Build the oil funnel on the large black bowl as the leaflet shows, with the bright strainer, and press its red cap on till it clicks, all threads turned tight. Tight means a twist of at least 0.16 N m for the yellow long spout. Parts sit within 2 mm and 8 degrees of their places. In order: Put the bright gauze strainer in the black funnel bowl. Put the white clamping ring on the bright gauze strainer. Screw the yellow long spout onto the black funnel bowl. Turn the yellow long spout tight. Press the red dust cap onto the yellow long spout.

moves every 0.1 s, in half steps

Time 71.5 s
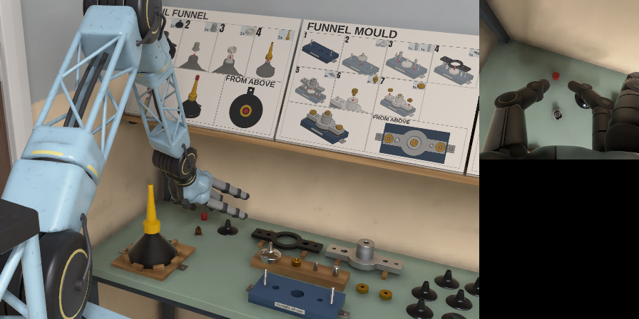C522 R477684618521576562597491479034t500470676i530622659m500527678r470625657e448537511

R501514507504496495500
hold
R500502500
R500500500500500500500
hold
hold
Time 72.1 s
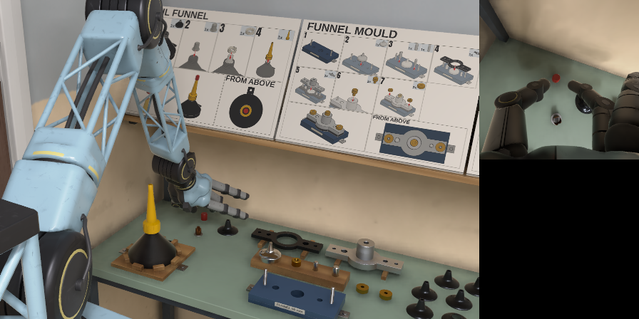C522 R477687619521574564598487482034t500470676i530622659m500527678r470625657e449539512

hold
R500500500
R500504503
R499506506
R501508507
R501508507
R502508506
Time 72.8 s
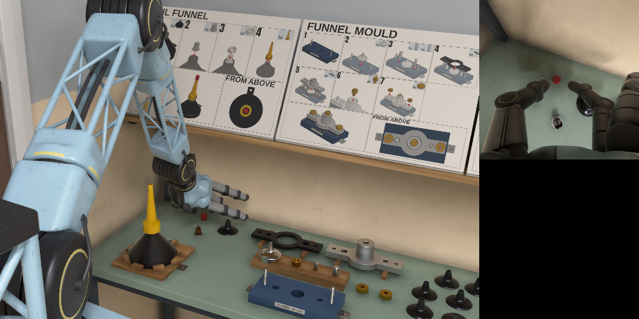C522 R477688621521574564598487482034t500470676i530622659m500527678r470625657e448541513

R501506507
R502506509
R502506509
R502506509
R502506506
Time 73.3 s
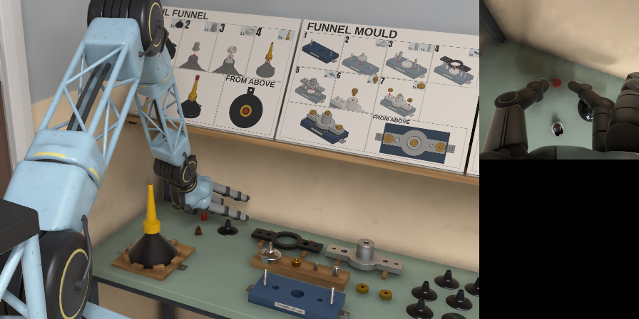C522 R477690623522574564598487482034t500470676i530622659m500527678r470625657e448544515

R501508504
R502510506
R501508507
R501508504
R500508503
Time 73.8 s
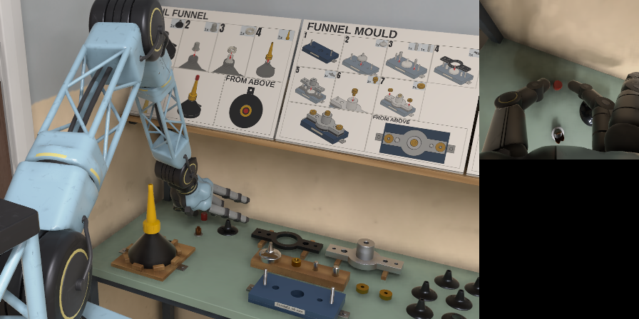C522 R478692625521574563598487482034t500470676i530622659m500527678r470625657e449546516

R500510500
R500512500
R502500499
hold
hold
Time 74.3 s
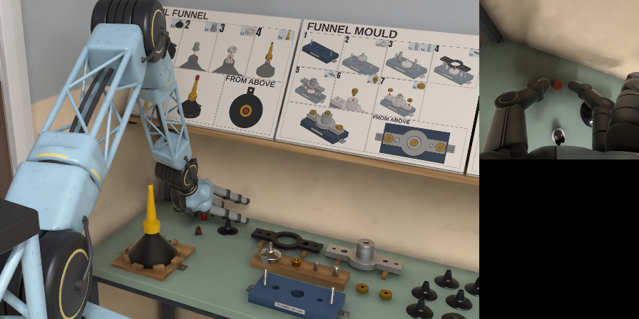C522 R478693625521574564598487482033t500471676i530622659m500527678r470625657e449547517

hold
R500500500t500499500
hold
Rt500502500i500502498m500497500
Rt500504500m500495500
R500498500m500495500
R500498500501502502500t500504500i500503497m500495500
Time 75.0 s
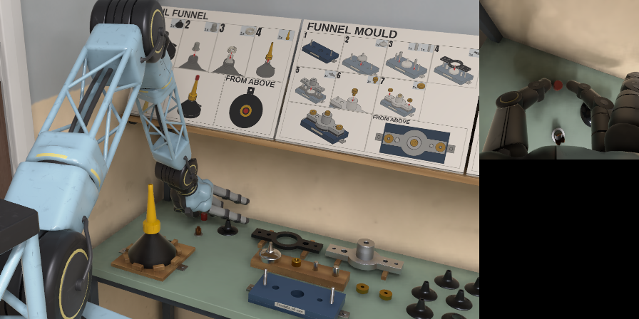C522 R478693625521574564598487482028t500473676i530621660m500524678r470625657e449547517

Rt500504500m500495500
R502500499t500504500m500495500
Rt500504500m500495500
R500500500500502503500t500504500m500495500
Rt500504500m500498500
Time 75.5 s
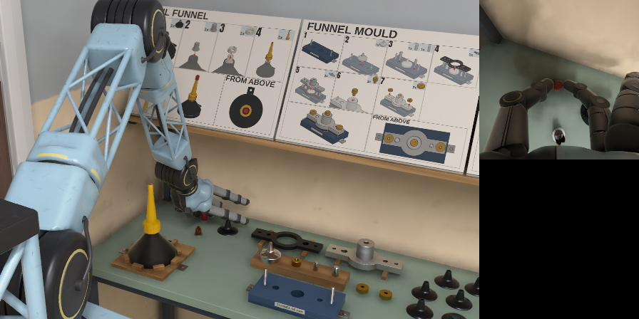C522 R478693625521574564597488481017t500478676i530621660m500518678r470625657e450547516

Rt500504499i500503497m500492497r500498501
Rt500511495i500499500m500481491r500495504
Rt500517492i500496503m500471485r500493506
Rt500518492i500494505r500492506
R502498499i500495504m500473487r500492506
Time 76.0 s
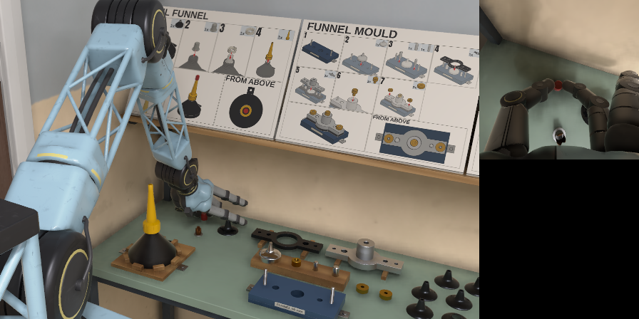C522 R478693625521574563597489480012t500480675i530614666m500515677r470618662e450547516

R500492497i500496503r500492506
R501482492r500492505
R502470480500498500500i500497502r500492505
R503462465500496500500r500492505
R503460439500492500500r500492505
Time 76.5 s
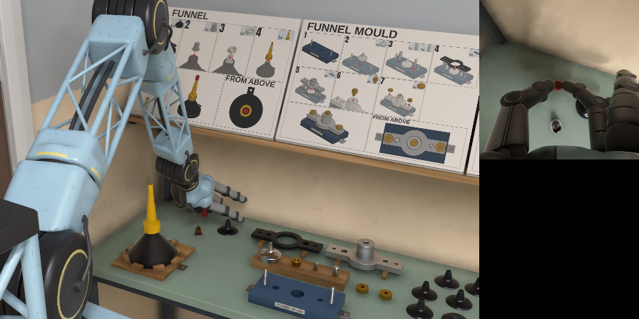C522 R478687621520574564598489482012t500480675i530609670m500515677r470606670e452540512

R504458421500490500500i500499500r500492505
R506456407500490500500i500498501r500493504
R504456401500490500500
R499456402500490500500i500495503
R499454404500490500500
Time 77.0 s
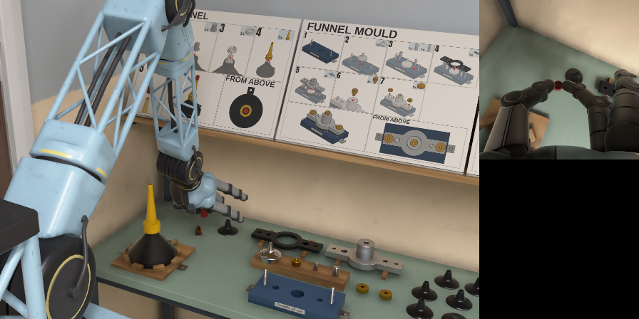C522 R479677599516574566599488489012t500480675i530607671m500515677r470598675e464523495

R497450408500490500500
R493446409498490501500e515440418
R485440413498490501500
R476436414500490500500i500498501m500474488r500499500
R467434419500490500500
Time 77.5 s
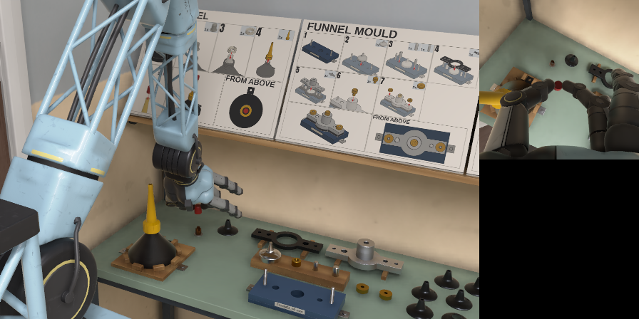C522 R477662574511573567599487498012t500480675i530602673m500515677r470597676e467507472

R456432428498492501500
R442432441500492503500i500498501r500498500
R430436456500492503500
R430446476
R431458493497498502500
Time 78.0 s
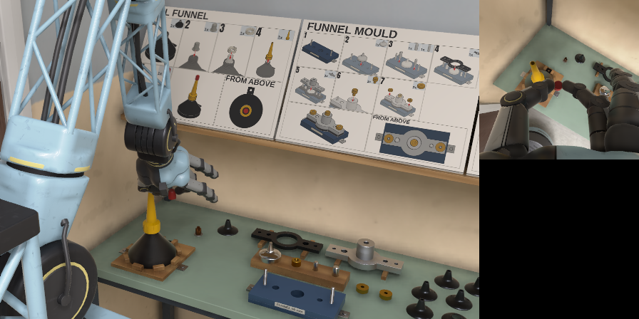C522 R461643557506573568599488505012t500480675i530600675m500515677r470594676e455494451

R441470503497498502500
R457478506
R472486506
R484492505
hold
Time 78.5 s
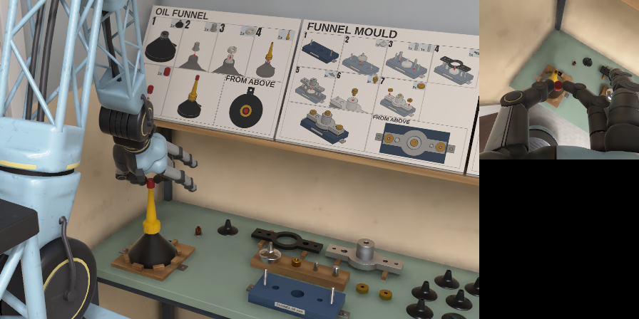C522 R450638558505574567599489506012t500480675i530600675m500515677r470594676e447491446

R498500501
hold
hold
hold
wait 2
R499500506
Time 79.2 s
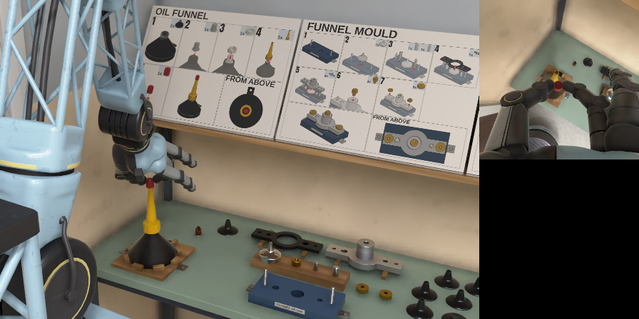C522 R450638558504574567599489506012t500480675i530600675m500515677r470594676e447491447

R499498516
R498498527
R497500532
R497502532
R498504527
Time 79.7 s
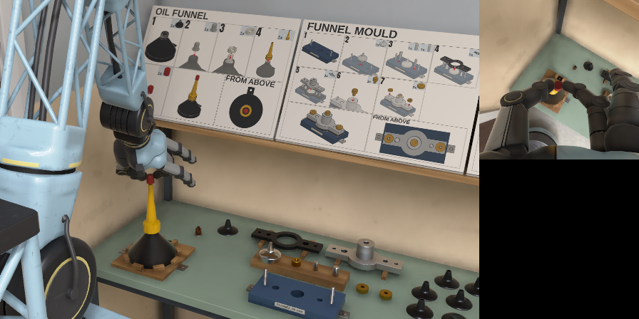C522 R449638565504574567599489506012t500480675i530600675m500515677r470594676e446493451

R499506516
R499504506
R500504500
hold
hold
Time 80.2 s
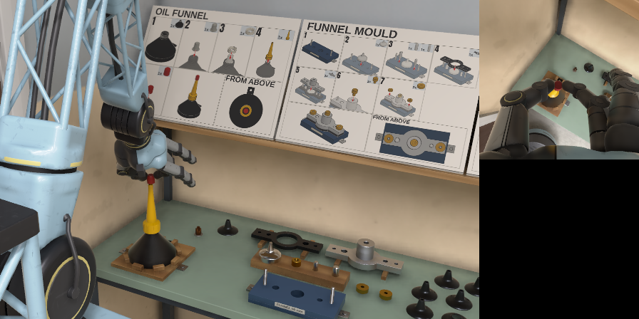C522 R449639567504574567599489506012t500480675i530600675m500515677r470594676e447494454

hold
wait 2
R500504500
R500508500
R500510500
R500510500t500518492i500499500m500474489
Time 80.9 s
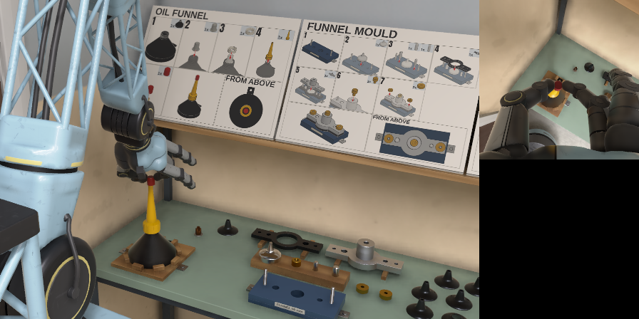C522 R449641567504574567599489506012t500480675i530600675m500515677r470594676e447494455

R500510500
R502510499
R502510499i500497501m500474488
R500510500
R500510500
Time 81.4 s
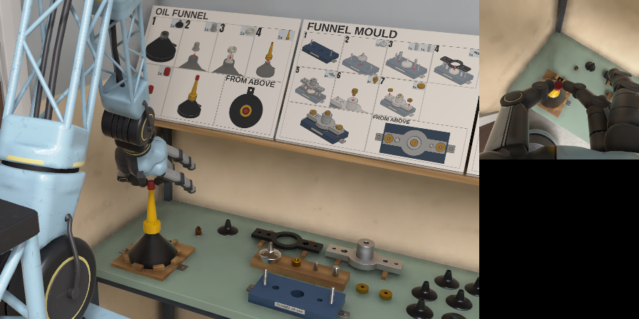C522 R449643567504574567599489506012t500480675i530597676m500515678r470594676e448495458

R500510500
R500510500
R500514500
R500518500
R502520499
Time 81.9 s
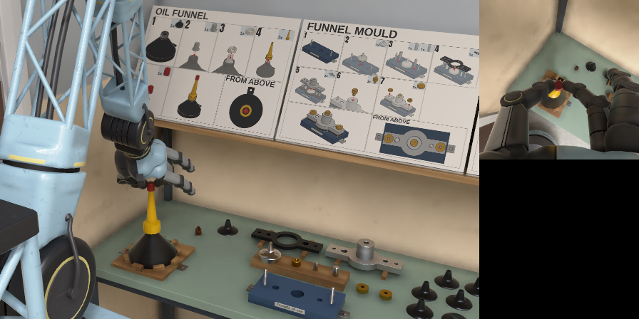C522 R449645567504574567599489506012t500481674i530596676m500516678r470594676e449496459

R500500500t500516494i500499501m500472487
R502498499
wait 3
R500502500
R500500500
hold
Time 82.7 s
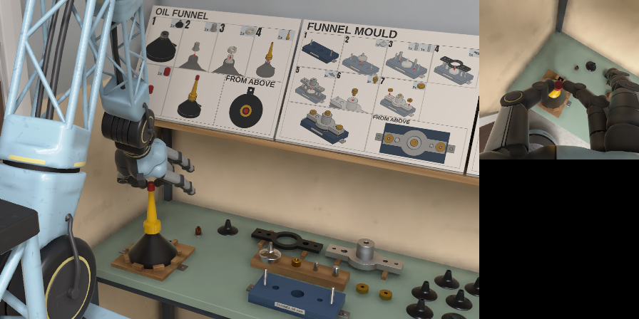C522 R449644567504574567599489506012t500481675i530595677m500516678r470594676e449496458

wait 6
Rt500513495m500479490
R502502499t500504498m500492497
Rt500499500m500500501
Rm500501500
R500494500t500499500
R499486496m500500499
R499474483t500497500i500504498m500503499r500504498
R499466466t500492500i500512493m500509499r500512494
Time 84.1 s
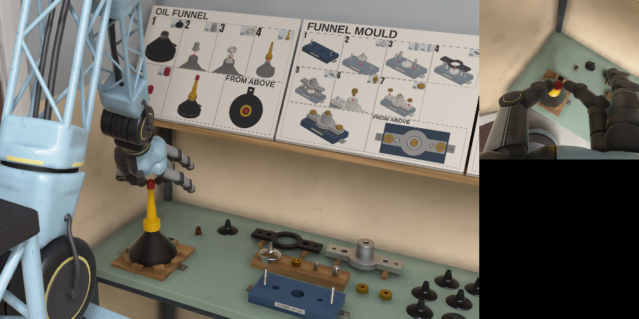C522 R449643567504574567599489506017t500478675i530595677m500518678r470594676e448494455

R499454450t500487501i500520488m500513500r500516491
R503450442t500486501i500520487m500513500r500521488
R502456448t500487501i500516489m500512501r500515491
R504466459t500488500i500511491m500510500r500511492
R503478475t500493500i500507494r500507494
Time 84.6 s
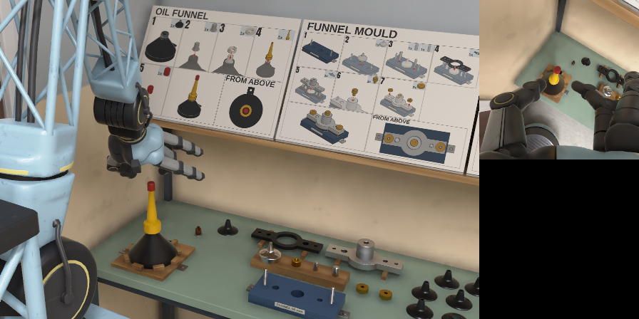C522 R449630553505574567599489506051t500461676i530620661m500535678r470618662e443488435

R503486485t500497500r500506495
Ri500503498
hold
hold
hold
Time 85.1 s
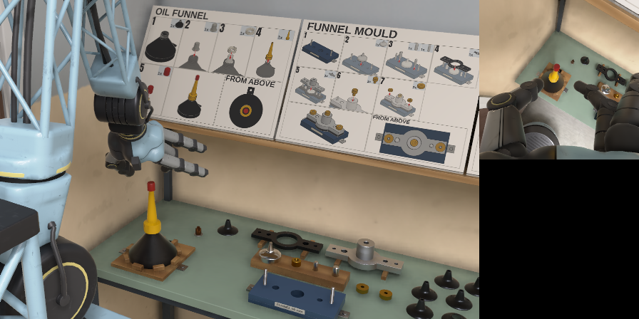C522 R449628551504574567599489506058t500458676i530625657m500539678r470625657e442487432

R506504501496496498500t500502500m500498500
R511512501489494496500t500505500m500495500
R514522505485492494500
R513528510481488492500t500505500m500495500
R514538515473482491500t500501500m500499500
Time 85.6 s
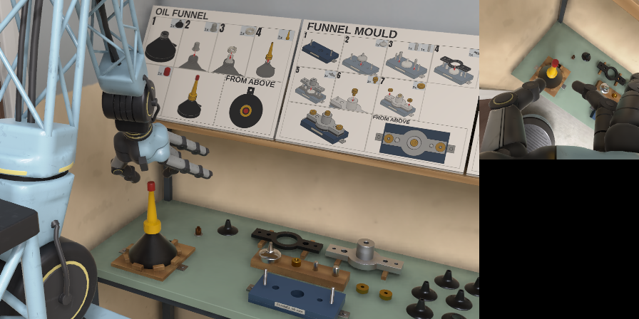C522 R452633551504581559598485514049t500462676i530625657m500535678r470624657e444488437

R513546523469478489500t500505499i500499501m500492498r500499501
R510550525466478489500t500501500i500499500m500499500r500500499
R504552528466476489500t500503500m500497500e521530582
R499550531465476491500t500509498i500497502m500489497r500498502
R497550532467476493500t500501500i500503497m500499500r500503497
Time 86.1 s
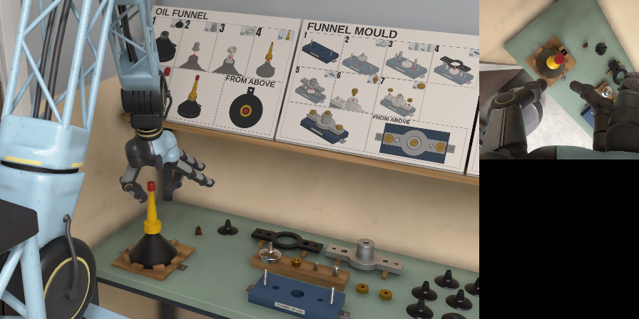C522 R454647558502595532591485539039t500466675i530619662m500529677r470620661e450496458

R488544537466474496500i500503497m500503501r500503497
R484540538468474497500t500497501i500503497r500505496
R485536537472476499500i500503497m500504501
R485536532477480500500i500503497
R487536525483486501500i500505496r500502498
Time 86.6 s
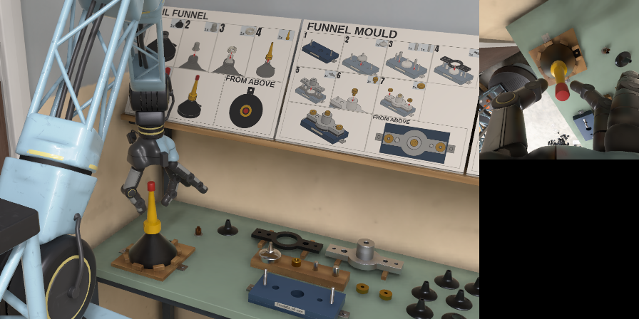C522 R450658567500600505579497562042t500466676i530616664m500532678r470624657e456509480

R492538516490492500500
R496530508496496501500
R498518501i500505496
R499508498i500505496
hold
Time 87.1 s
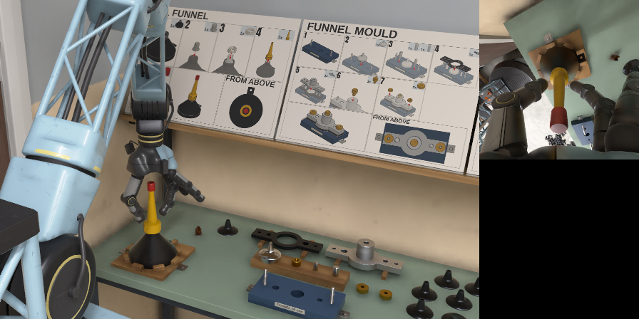C522 R449665569499600500576501565042t500466676i530623659m500532678r470625657e457514487

hold
hold
Ri500502498
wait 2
R501500502t500503500i500502498m500497500
R504500505500502500500t500505500m500495500
hold
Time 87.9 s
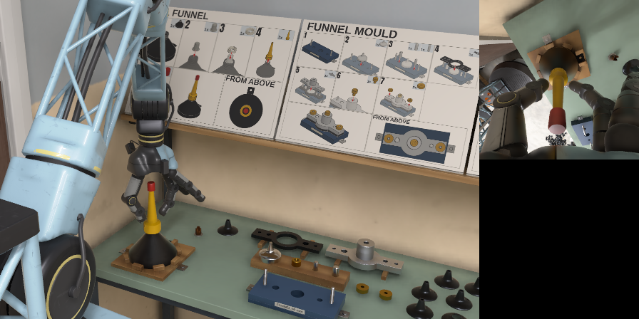C522 R449665570499600500577500564036t500469676i530622659m500529678r470625657e457515487

Rt500505500m500495500
R500498500500502500500t500505500m500495500
Rm500495500
R500500500500502500500t500504500m500495500
Rt500504500m500495500
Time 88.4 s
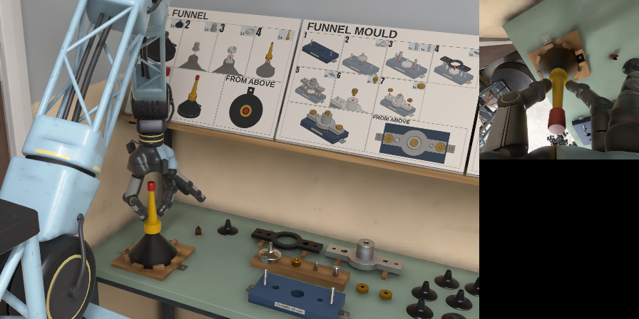C522 R449665570499600500578500563024t500475676i530622660m500522678r470625657e457515487

R500500500500502500500t500504500m500495500
Rt500499500m500495500
R502500499500506500500t500503499m500495498r500499501
R502500499500510500500t500511496i500499500m500484493r500495505
R500500500500516500500t500519493i500496503m500474488r500493506
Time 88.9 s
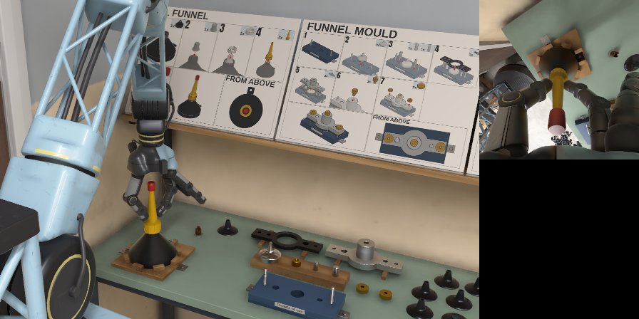C522 R449665570499600500581501558018t500477675i530620661m500518677r470623659e457514487

R500500500500522500500t500521491i500493506m500471486r500493506
R500500500500524500500t500521492i500494505m500471486r500492506
R499500498500524500500i500495503r500492506
R502500499499524498500i500495503r500492506
R502500499499524498500r500492505
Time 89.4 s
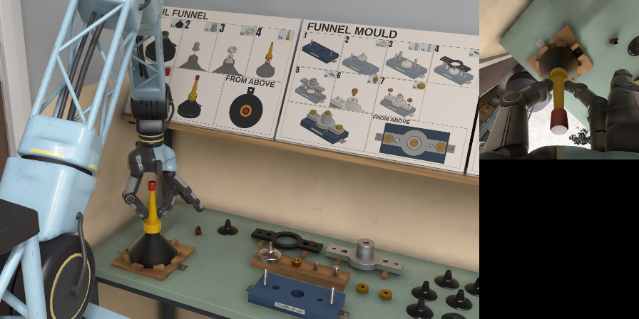C522 R449665570500600500592500539016t500478675i530605672m500518677r470611668e453514487

R500500500500518500500i500501499r500492505
R500500500500512500500
R500500500500508500500r500493504
R500500500500508500500
R500500500500510500500
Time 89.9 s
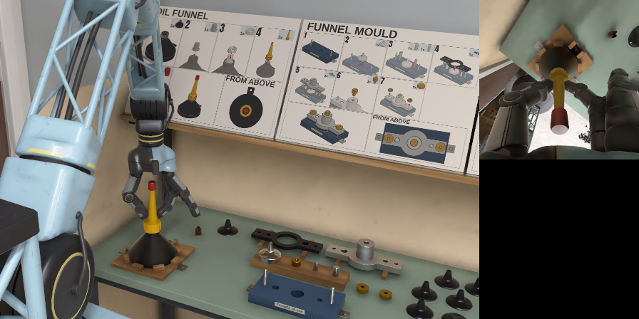C522 R449664569500600500595500530016t500479675i530603674m500518677r470601674e452514488

R500500500500510500500r500497501
R500500500500508500500
R500500500500508500500r500497501
R500500500500510500500t500519492r500496502
R500500500500510500500e504500499
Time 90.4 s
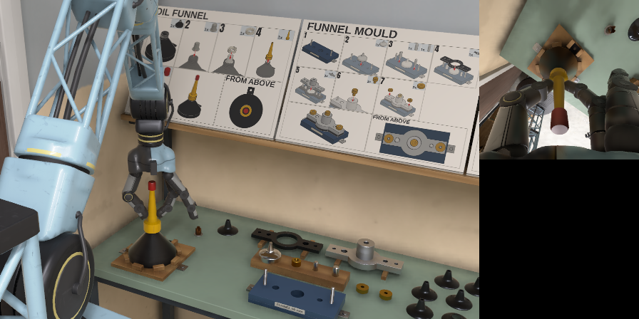C522 R449664570500600500597500523016t500479675i530603674m500518677r470596676e451514488

R502500499500510500500
R500500500500500500500
hold
R500500500
hold
hold
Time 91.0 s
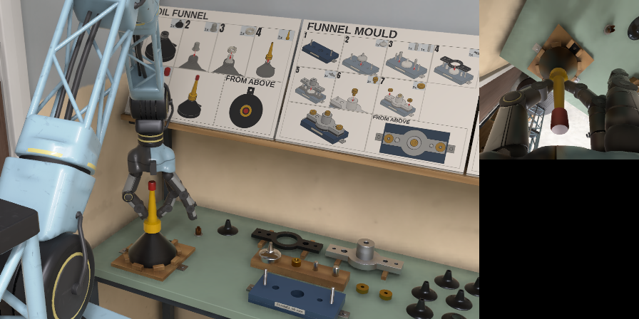C522 R449664570500600500597500522016t500479675i530603674m500518677r470595677e451514488

Rt500517493m500473488
R500500500500502500500t500508497i500502499m500487495
Rt500499500i500501500m500499500
R500498500500502500500m500501500
R500492500
R502484496500500500500t500500499i500499500m500501500
R502472483500498500500t500498500i500504498m500502500r500505497
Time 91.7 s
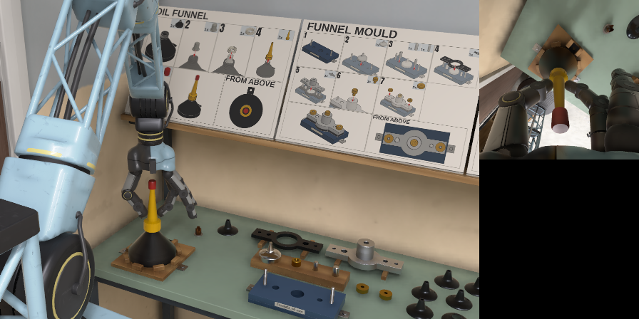C522 R449663569500600500598500521020t500477675i530603674m500520678r470595677e451513487

R504462466t500494500i500507496m500507500r500510495
R506456449t500490501i500514490m500510500r500517491
R506454439t500488501m500512500r500516490
R504458446t500487500i500506495m500512500r500515490
R501464459t500489500i500512490m500510500r500511491
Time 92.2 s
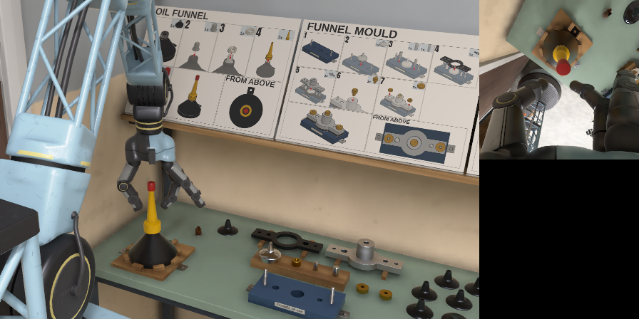C522 R450652557500600501598500522044t500465676i530611668m500533678r470614666e450503473

R498476474t500493500i500514489r500510492
R495486484r500505495
Ri500508494r500505496
Ri500505496m500501500r500505496
hold
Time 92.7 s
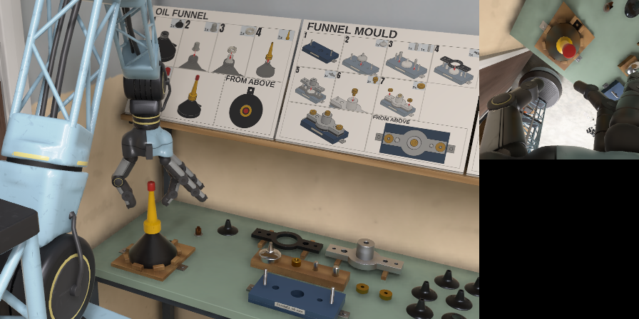C522 R450648553500600500598500522057t500459676i530623659m500539678r470621660e449500468

hold
Rr500502498
hold
hold
hold
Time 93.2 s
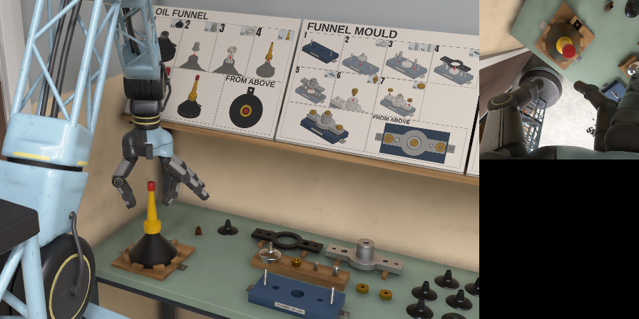C522 R450648553500600500598500522057t500459676i530624657m500539678r470625657e449500468

hold
hold
hold
